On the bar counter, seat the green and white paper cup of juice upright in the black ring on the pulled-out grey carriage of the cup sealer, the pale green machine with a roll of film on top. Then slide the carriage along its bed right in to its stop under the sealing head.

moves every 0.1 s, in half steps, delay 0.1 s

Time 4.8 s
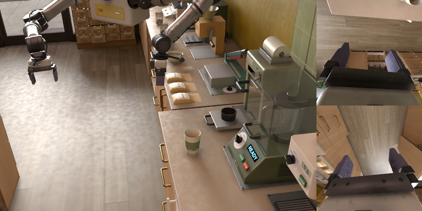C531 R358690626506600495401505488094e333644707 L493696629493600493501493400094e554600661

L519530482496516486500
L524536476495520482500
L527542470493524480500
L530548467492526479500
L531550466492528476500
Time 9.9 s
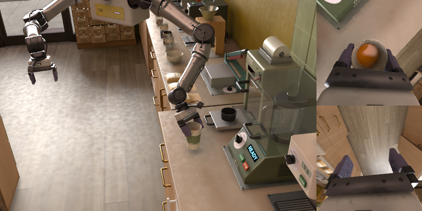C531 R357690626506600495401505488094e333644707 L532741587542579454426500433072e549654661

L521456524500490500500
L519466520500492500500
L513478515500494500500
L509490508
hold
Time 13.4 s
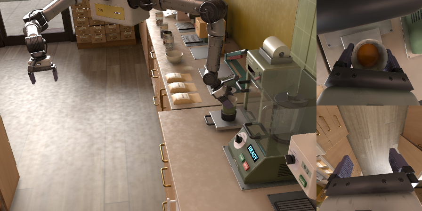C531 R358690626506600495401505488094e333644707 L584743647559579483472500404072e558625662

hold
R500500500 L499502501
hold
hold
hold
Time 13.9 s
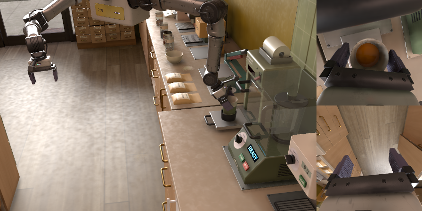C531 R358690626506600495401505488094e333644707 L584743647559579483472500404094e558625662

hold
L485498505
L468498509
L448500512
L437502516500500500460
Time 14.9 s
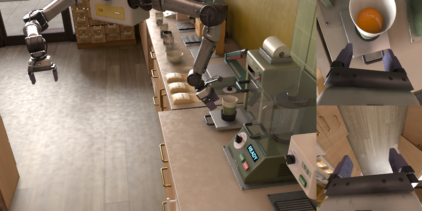C531 R358690626506600495401505488094e333644707 L564745651558579483473500404080e558631663

L415546474502496507460
L427548474502496507463
L442550480502496507500
L465548487
L487544494
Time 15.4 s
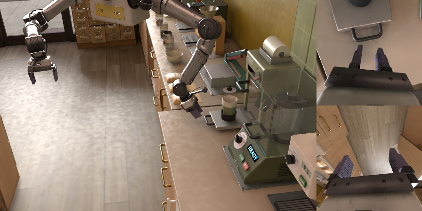C531 R358690626506600495401505488094e333644707 L541758645554583487476500403030e555650667

L507534498499500501500
L520524502
L534512504
L543504506
L551500506
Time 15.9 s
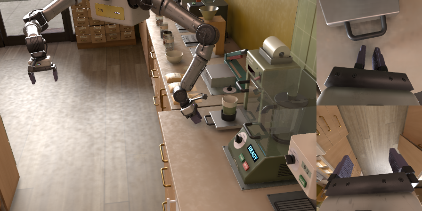C531 R358690626506600495401505488094e333644707 L543766645553584487477500403020e554656668

L558500507
L567500507
L571500508
L574500508
L575500509
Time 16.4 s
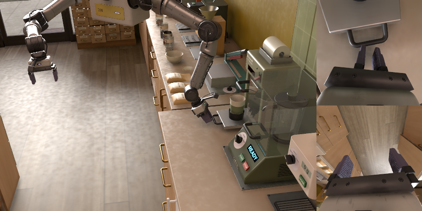C531 R358690626506600495401505488094e333644707 L558766647553584487477500403020e556651669

L574500508
L571500508
L567500507
L561500507
L553500507
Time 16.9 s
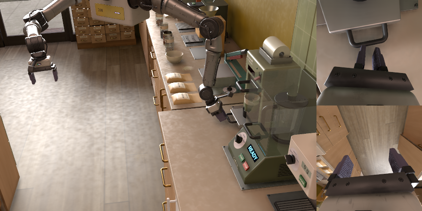C531 R358690626506600495401505488094e333644707 L577766649553584487477500403020e558648670

L544500505
L534500504
L527500503
L520500502
L517500502
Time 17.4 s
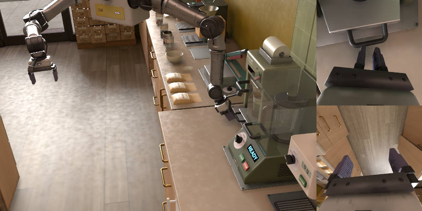C531 R358690626506600495401505488094e333644707 L588766650553584487477500403020e559647671

L513500501
L511500502
L508502500
L507502501
hold
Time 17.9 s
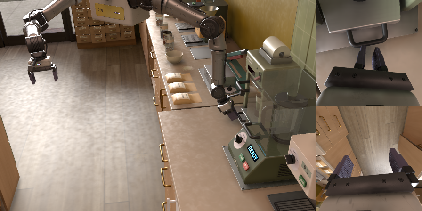C531 R358690626506600495401505488094e333644707 L591766650553584487477500403020e559648672

hold
L503500500
L507500501
L510500501
L516500501
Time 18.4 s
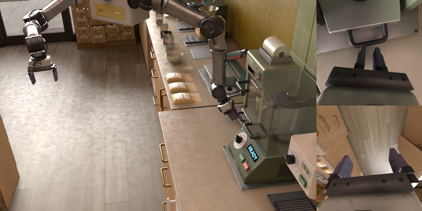C531 R357690626506600495401505488094e333644707 L592766650553584487477500403020e559648672

L518500501
L503500500
hold
hold
L503500500500500500500
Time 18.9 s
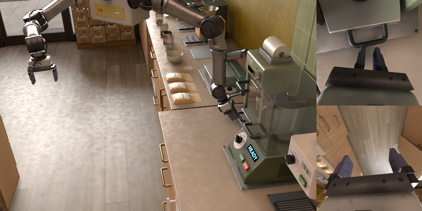C531 R358690626506600495401505488094e333644707 L592766650553584487477500403020e559648672

hold
hold
L490500499500500500540
L476498497501500499540
L459494498500500500540
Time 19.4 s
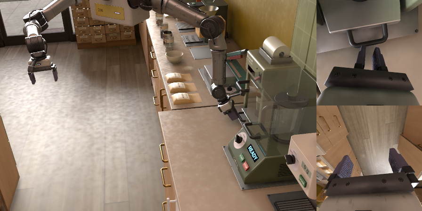C531 R358690626506600495401505488094e333644707 L591766650553584488477500403020e559648672

L449488500499500499540
L441480503500500497540
L432474509500500494540
L429466516500500494540
L430462523498500493540
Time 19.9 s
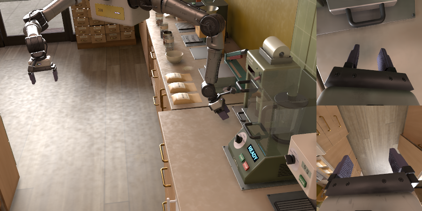C531 R358690626506600495401505488094e333644707 L578762651555583487477500403053e559643669

L439460523498502493533
L446464524498502493500
L456470519500500494500
L464478516500500494500
L481488509
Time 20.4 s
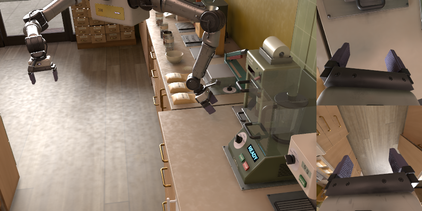C531 R358690626506600495401505488094e333644707 L562753657559579486476500403094e559638666

L494496503
hold
hold
hold
hold
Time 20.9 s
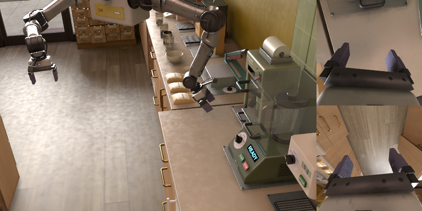C531 R358690626506600495401505488094e333644707 L560751658561578486476501403094e559638666

hold
hold
hold
hold
hold
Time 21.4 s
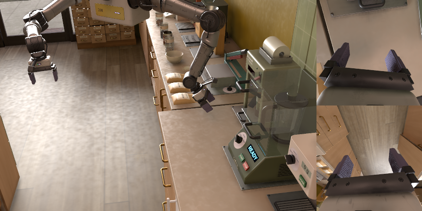C531 R358690626506600495401505488094e333644707 L560751658561578486476501403094e559638666

hold
hold
hold
hold
hold
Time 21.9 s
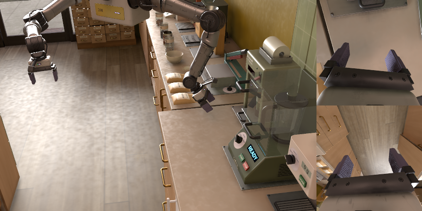C531 R358690626506600495401505488094e333644707 L560751658561578486476501403094e559638666

hold
hold
hold
hold
hold
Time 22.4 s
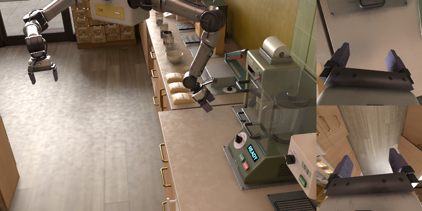C531 R358690626506600495401505488094e333644707 L560751658561578486476501403094e559638666

done
